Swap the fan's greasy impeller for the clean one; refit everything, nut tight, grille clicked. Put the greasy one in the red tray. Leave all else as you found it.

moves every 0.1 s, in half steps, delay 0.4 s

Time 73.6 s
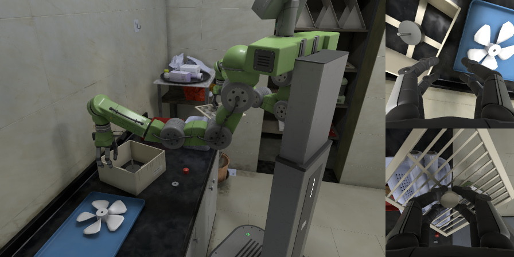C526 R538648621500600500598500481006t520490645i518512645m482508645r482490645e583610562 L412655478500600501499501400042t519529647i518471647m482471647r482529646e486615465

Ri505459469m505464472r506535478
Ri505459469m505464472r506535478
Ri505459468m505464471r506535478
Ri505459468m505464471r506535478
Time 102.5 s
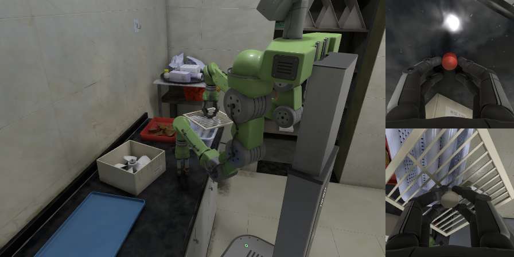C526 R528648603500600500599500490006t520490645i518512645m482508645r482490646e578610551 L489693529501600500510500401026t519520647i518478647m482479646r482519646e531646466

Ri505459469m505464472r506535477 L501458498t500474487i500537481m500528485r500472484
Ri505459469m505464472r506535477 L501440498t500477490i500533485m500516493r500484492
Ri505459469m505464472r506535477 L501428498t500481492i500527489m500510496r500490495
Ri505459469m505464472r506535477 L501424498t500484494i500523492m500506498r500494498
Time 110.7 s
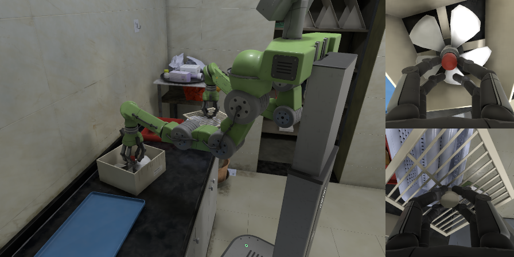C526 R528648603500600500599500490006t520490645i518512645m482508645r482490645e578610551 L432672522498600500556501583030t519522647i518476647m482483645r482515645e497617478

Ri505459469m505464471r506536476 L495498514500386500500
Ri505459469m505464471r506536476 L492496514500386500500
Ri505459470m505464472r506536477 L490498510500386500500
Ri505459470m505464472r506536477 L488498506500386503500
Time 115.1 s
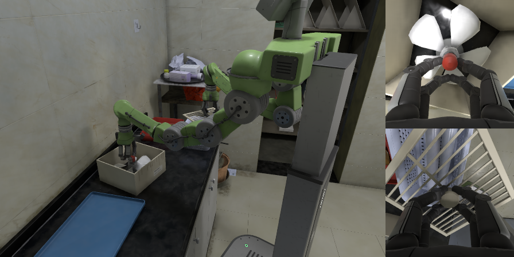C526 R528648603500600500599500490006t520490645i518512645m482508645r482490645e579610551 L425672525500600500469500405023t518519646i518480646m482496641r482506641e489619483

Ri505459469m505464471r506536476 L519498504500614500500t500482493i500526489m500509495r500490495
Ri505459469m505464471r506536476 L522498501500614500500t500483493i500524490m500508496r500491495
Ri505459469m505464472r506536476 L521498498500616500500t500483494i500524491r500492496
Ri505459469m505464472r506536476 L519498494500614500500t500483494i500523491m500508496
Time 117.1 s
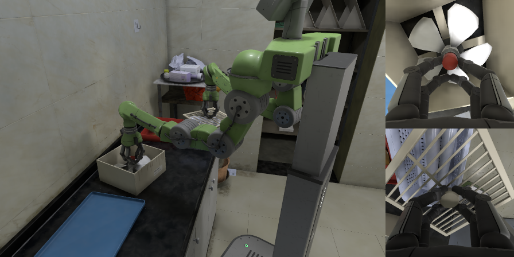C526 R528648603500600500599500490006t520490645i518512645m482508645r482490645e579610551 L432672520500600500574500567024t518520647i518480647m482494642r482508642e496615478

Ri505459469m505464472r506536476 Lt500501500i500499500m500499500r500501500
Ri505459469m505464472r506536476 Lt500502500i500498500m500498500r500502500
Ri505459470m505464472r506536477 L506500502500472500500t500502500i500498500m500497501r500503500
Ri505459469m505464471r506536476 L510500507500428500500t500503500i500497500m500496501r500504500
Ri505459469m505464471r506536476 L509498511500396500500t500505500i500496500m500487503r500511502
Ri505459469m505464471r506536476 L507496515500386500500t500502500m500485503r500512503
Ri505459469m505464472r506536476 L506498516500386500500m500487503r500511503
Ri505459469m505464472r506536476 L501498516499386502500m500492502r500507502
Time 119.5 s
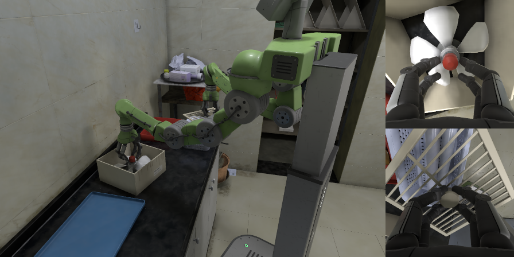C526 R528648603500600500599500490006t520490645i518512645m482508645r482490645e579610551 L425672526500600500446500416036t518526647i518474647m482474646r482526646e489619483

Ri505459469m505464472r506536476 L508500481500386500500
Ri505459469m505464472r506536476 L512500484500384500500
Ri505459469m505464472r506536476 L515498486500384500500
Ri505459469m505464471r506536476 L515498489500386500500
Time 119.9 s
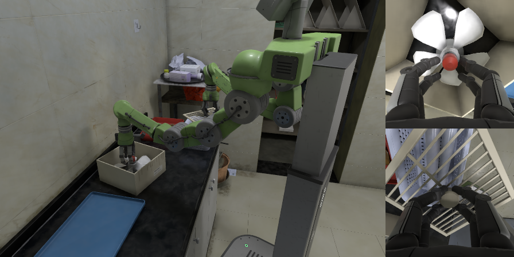C526 R528648603500600500599500490006t520490645i518512645m482508645r482490645e579610551 L424671523500600500525500403036t518526647i518474647m482474646r482526646e489622481

Ri505459469m505464472r506536476 L515498493500414500500
Ri505459469m505464472r506536476 L508498496500458500500
Ri505459469m505464472r506536476
Ri505459469m505464472r506536476 L501498498
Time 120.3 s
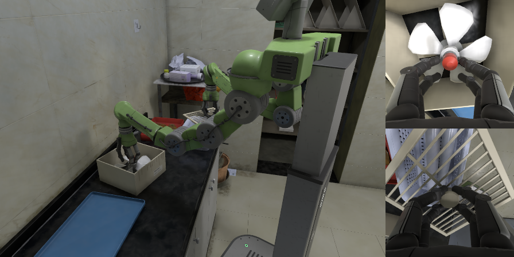C526 R528648603500600500599500490006t520490645i518512645m482508645r482490645e579610551 L427672520500600500588500453036t518526647i518474647m482474646r482526646e491625479

Ri505459469m505464472r506536476 Lt500498499i500502499
Ri505459469m505464472r506536476 Lt500494499i500506499m500504500r500496500
Ri505459469m505464472r506536476 L503498500500500500500
Ri505459469m505464472r506536476 Lt500495500i500505500m500504500r500496500
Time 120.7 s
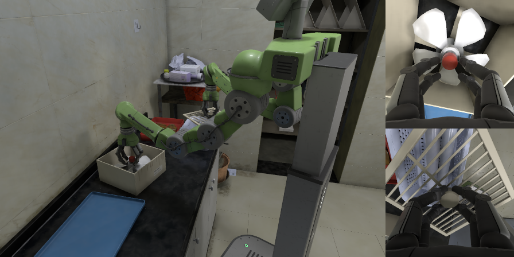C526 R528648603500600500599500490006t520490645i518512645m482508645r482490645e578610551 L428672519500600500598500479035t518526647i518474647m482474646r482526646e492626479

Ri505459469m505464472r506536476 L501496498t500501500i500504500m500504500r500496500
Ri505459469m505464472r506536476 Li500499500m500504500r500496500
Ri505459469m505464472r506536476 L501498498m500504500r500496500
Ri505459469m505464472r506536476 L499498502500528500500t500482494i500523491m500521492r500479492
Ri505459469m505464472r506536476 L492498504500574500500t500468485i500542477m500538478r500462478
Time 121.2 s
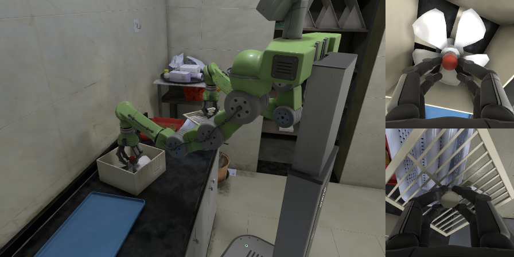C526 R528648603500600500599500490006t520490645i518512645m482508645r482490645e579610551 L428672519500600500598500479027t518521647i518478647m482478646r482522646e492626479

Ri505459469m505464472r506536476 L488498506500604500500t500461477i500551464m500545466r500455466
Ri505459469m505464472r506536476 L489496509500614500500t500467481i500545471m500529480r500471480
Ri505459469m505464472r506536476 L491496513500614500500t500470485i500541477m500524486r500476486
Ri505459469m505464472r506536476 L494496515502616501500t500474488i500536481m500519490r500481490
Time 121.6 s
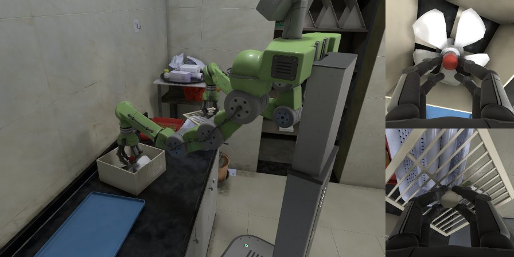C526 R528648603500600500599500490006t520490645i518512645m482508645r482490645e578610551 L427672520500600500594500466023t518520646i518480646m482490643r482510643e491625480

Ri505459469m505464472r506536476 L498496516502616501500t500476490i500533484m500516492r500484492
Ri505459469m505464472r506536476 L501496516500614500500t500478491i500530486m500514493r500486493
Ri505459469m505464472r506536476 L506496516500614500500t500480492i500528488m500512494r500488494
Ri505459469m505464472r506536476 L508498516500614500500t500481493i500525490m500509496r500491496
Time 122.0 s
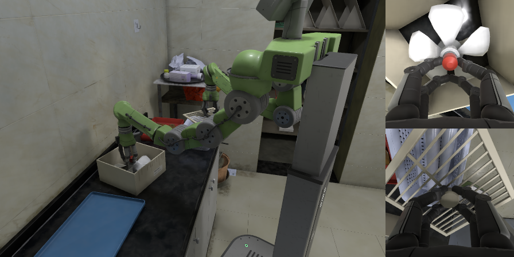C526 R528648603500600500599500490006t520490645i518512645m482508645r482490645e579610551 L425672522500600499541499409021t518519646i518482646m482495641r482505641e489621481

Ri505459469m505464472r506536476 L512498514500616500500t500483494i500522491m500507497r500493497
Ri505459469m505464472r506536476 L516498512500616500500t500485494i500520492m500505498r500495498
Ri505459469m505464472r506536476 L519498508501614498500t500486495i500518494m500503499r500497499
Ri505459469m505464472r506536476 L518498506501614498500t500488496i500515495m500501500r500499500
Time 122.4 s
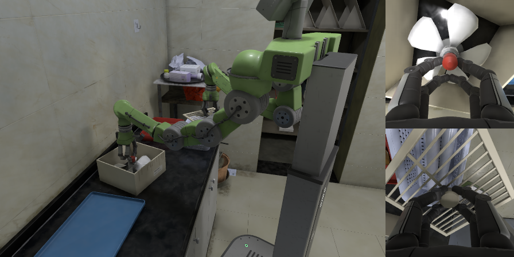C526 R528648603500600500599500490006t520490645i518512645m482508645r482490645e579610551 L425672525500600500461500408022t519519646i518481646m482495641r482505641e489619483

Ri505459469m505464472r506536476 L520498502500616500500t499489497i500513496m500499501r500501501
Ri505459469m505464472r506536476 L521498498500616500500t499491497i500512496m500498501r500502501
Rt495524487i505459469m505464472r506536476 L519498494500614500500t499492497i501510497m500496501r500504501
Ri505459469m505464472r506536476 L519500491500614500500t500493498i501508498m500495502r500505502
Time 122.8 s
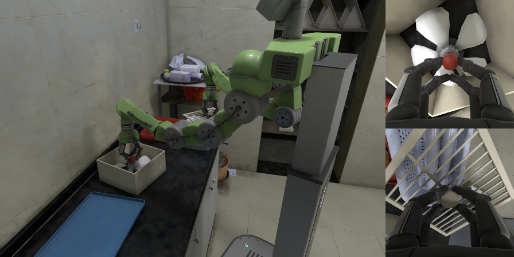C526 R528648603500600500599500490006t520490645i518512645m482508645r482490645e579610551 L427672528500600500406500466022t519520647i518481646m482494642r482506642e491619484

Ri505459469m505464472r506536476 L516498487500614500500t500494498i501506498m500494502r500506502
Ri505459469m505464472r506536476 L515498486500614500500t500493498i501508498m500497501r500503501
Ri505459469m505464472r506536476 L512500484500614500500t500492497i501509497m500500499r500500499
Ri505459469m505464472r506536476 L508500481500616500500t500491497i501510497m500502499r500498499
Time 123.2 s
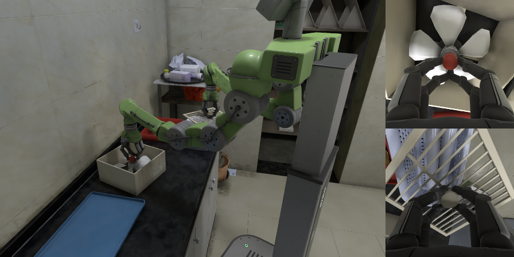C526 R528648603500600500599500490006t520490645i518512645m482508645r482490645e579610551 L431672528500600500411500546023t518520647i518481647m482491643r482509644e494619482

Ri505459469m505464472r506536476 L504498481498616499500t500490497i501512496m500504499r500496499
Ri505459469m505464472r506536476 L499498480498616499500t499488496i501515495m500506498r500494498
Ri505459469m505464472r506536476 L496498482500614500500i501516494m500506497r500494497
Ri505459469m505464472r506536476 L493498483500614500500t499489496i501515495m500503499r500497499
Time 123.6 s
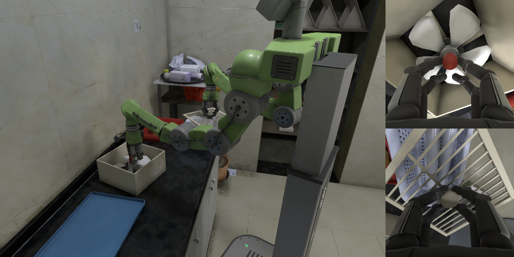C526 R528648603500600500599500490006t520490645i518512645m482508645r482490645e579610551 L433672525500600500473499596023t519520647i518480647m482488644r482512644e496619480

Ri505459469m505464472r506536476 L495498487500586500500t500491497i501512496m500498501r500502501
Ri505459469m505464472r506536476 L497498493500542500500t500492498i501511497m500496502r500504502
Ri505459469m505464472r506536476 Lt500493497i501510497
Ri505459469m505464472r506536476 L501498498500502500500t500494498i501508497m500496501r500504501
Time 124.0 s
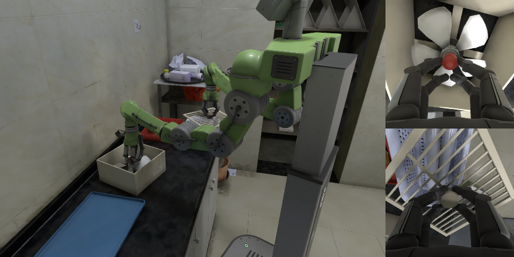C526 R528648603500600500599500490006t520490645i518512645m482508645r482490645e579610551 L432672521500600500552500586023t518519647i518480647m482493642r482507642e496616478

Ri505459469m505464472r506536476 Li501507498m500496501r500504501
Ri505459469m505464472r506536476 Li501508497m500498500r500502500
Ri505459469m505464472r506536476 Lt500497499i501504499m500501500r500499500
Ri505459469m505464472r506536476 L502498497500498500500t499500500i500501500
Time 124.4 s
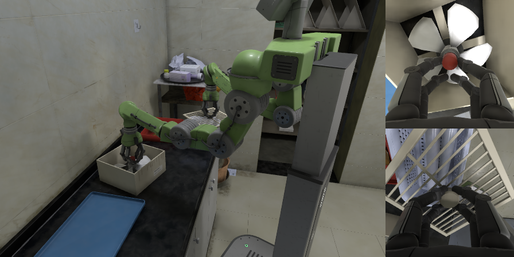C526 R528648603500600500599500490006t520490645i518512645m482508645r482490645e579610551 L432672520500600500574500567023t519520647i518480647m482490644r482510644e496615478

Ri505459469m505464472r506536476 Lt500501500i500499500m500501500r500499500
Ri505459469m505464472r506536476 Lt500502500i500498500m500499500r500501500
Ri505459469m505464472r506536476 L506500502502472501500t500502500i500498500m500497500r500503500
Ri505459469m505464472r506536476 L509498509502428501500t500503500i500497500m500496500r500504500
Ri505459469m505464472r506536476 L511498513500396500500t500505500i500495500m500490501r500511501
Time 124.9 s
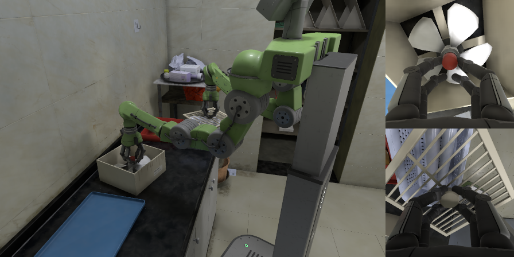C526 R528648603500600500599500490006t520490645i518512645m482508645r482490645e578610551 L432672520500600500574500567025t518521647i518479647m482488644r482511644e496615478

Ri505459469m505464472r506536476 L507498515500388500500t500503500i500496500m500489502r500511502
Ri505459469m505464472r506536476 L504500515500386500500i500498500r500509502
Ri505459469m505464472r506536476 L501498516500384500500m500494501r500505501
Ri505459469m505464472r506536476 L498498516500384500500r500503501
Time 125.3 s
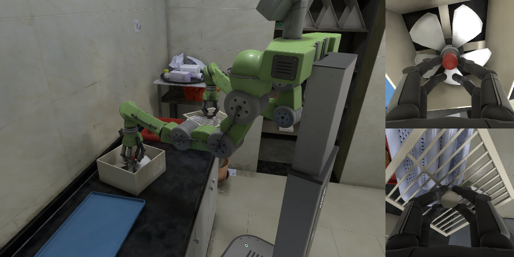C526 R528648603500600500599500490006t520490645i518512645m482508645r482490645e578610551 L433672522500600500548500588031t518524647i518477647m482486644r482514644e496617478

Ri505459469m505464472r506536476 L495498514500386500500
Ri505459469m505464472r506536476 L492498511500386500500
Ri505459469m505464472r506536476 L489498509500384500500
Ri505459469m505464472r506536476 L485498507500384500500
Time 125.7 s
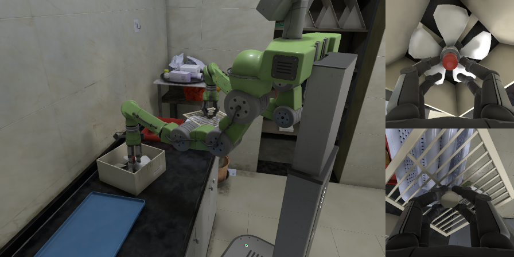C526 R528648603500600500599500490006t520490645i518512645m482508645r482490645e578610551 L433672525500600500469500595036t518526647i518474647m482475646r482524646e495619481

Ri505459469m505464472r506536476 L485498504499384502500
Ri505459469m505464472r506536476 L486498500499386502500
Ri505459469m505464472r506536476 L485498497502386501500
Ri505459469m505464472r506536476 L486496492502386501500
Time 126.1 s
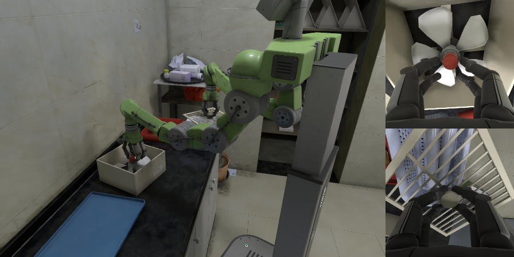C526 R528648603500600500599500490006t520490645i518512645m482508645r482490645e579610551 L431672528501600500409501542036t518526647i518474647m482474646r482525647e492619483

Ri505459469m505464472r506536476 L486498488500384500500
Ri505459469m505464472r506536476 L489498485500384500500
Ri505459469m505464472r506536476 L492498484500384500500
Ri505459469m505464472r506536476 L496500482500386500500
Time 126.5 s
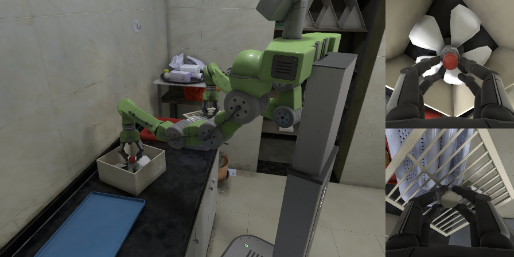C526 R528648603500600500599500490006t520490645i518512645m482508645r482490645e579610551 L427672528500600500412500453036t518526647i518474647m482474646r482526647e490619484

Ri505459469m505464472r506536476 L497498483500386500500
Ri505459469m505464472r506536476 L501498481500384500500
Ri505459469m505464472r506536476 L504498481499384502500
Ri505459469m505464472r506536476 L508498481499386502500
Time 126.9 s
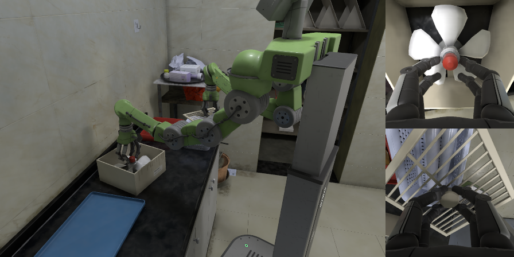C526 R528648603500600500599500490006t520490645i518512645m482508645r482490645e579610551 L425672525500600500465500406036t518526647i518474647m482474646r482526647e489620483

Ri505459469m505464472r506536476 L512498484500386500500
Ri505459469m505464472r506536476 L511498488500414500500
Ri505459469m505464472r506536476 L506498495500458500500
Ri505459469m505464472r506536476 L504498498
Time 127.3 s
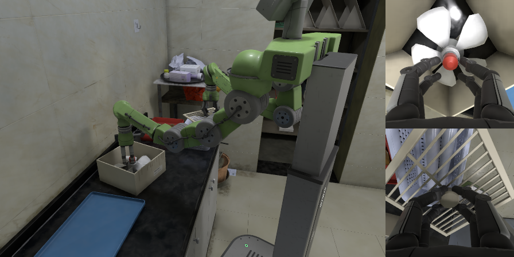C526 R528648603500600500599500490006t520490645i518512645m482508645r482490645e579610551 L425672522500600500545500411036t518526647i518474647m482474646r482526647e490623481

Ri505459469m505464472r506536476
Ri505459469m505464472r506536476 Lt500498500i500502500r500499500
Ri505459469m505464472r506536476 Lt500494500i500506500m500505501r500494500
Ri505459469m505464472r506536476 Lt500494500m500510501
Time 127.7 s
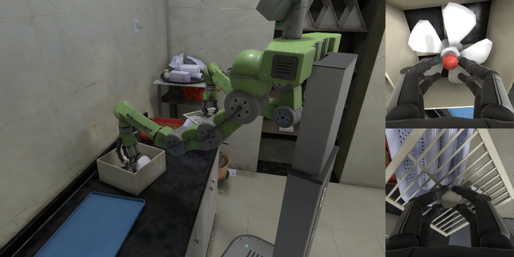C526 R528648603500600500599500490006t520490645i518512645m482508645r482490645e579610551 L426672520500600500582500443036t518526647i518474647m482474646r482526647e490624480

Ri505459469m505464472r506536476 Lt500494500i500506500m500506501r500494500
Ri505459469m505464472r506536476 Lt500499500i500506500m500506500r500494500
Ri505459469m505464472r506536476 Lt500489496i500514495m500512495r500487495
Ri505459469m505464472r506536476 Lt500475488i500533483m500531483r500469484
Ri505459469m505464472r506536476 L497498500502526501500t500466481i500544471m500540473r500461473
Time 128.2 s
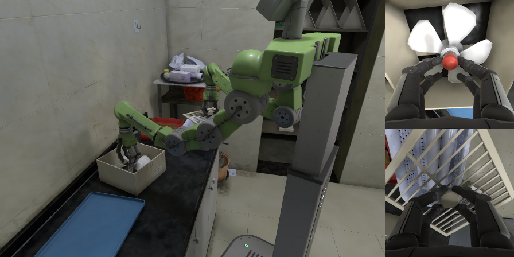C526 R528648603500600500599500490006t520490645i518512645m482508645r482490645e579610551 L426672520500600500582500443027t518522647i518478647m482480647r482521647e490624480

Ri505459469m505464472r506536476 L494498505502568501500t500470484i500540476m500526483r500474483
Ri505459469m505464472r506536476 L491496509500598500500t500475488i500534482m500518490r500482490
Ri505459469m505464472r506536476 L492496511500608500500t500474487i500536480m500520488r500480489
Ri505459469m505464472r506536476 L495496514500610500500
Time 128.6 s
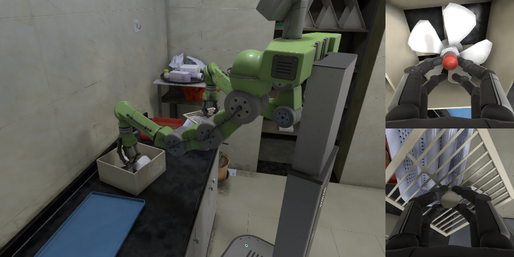C526 R528648603500600500599500490006t520490645i518512645m482508645r482490645e579610551 L426672520500600500578500438022t519519646i518481646m482495641r482505641e490624480

Ri505459469m505464472r506536476 L498496513502610501500m500520488
Ri505459469m505464472r506536476 L501496516502610501500t499474488i500536481
Ri505459469m505464472r506536476 L504496515500608500500
Ri505459469m505464472r506536476 L508496513500608500500
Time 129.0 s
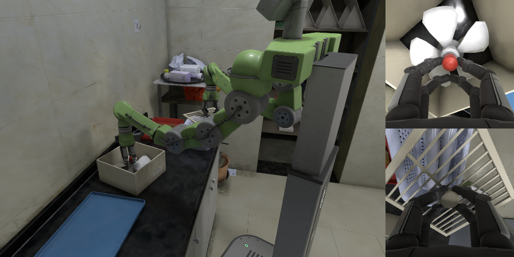C526 R528648603500600500599500490006t520490645i518512645m482508645r482490645e579610551 L425672523500600500526500403022t519519646i518481646m482495641r482505641e489621482

Ri505459469m505464472r506536476 L511496513500610500500t499475488i500535481m500519489r500481489
Ri505459469m505464472r506536476 L515496510500610500500
Ri505459469m505464472r506536476 L516496509500610500500
Ri505459469m505464472r506536476 L518496506500608500500
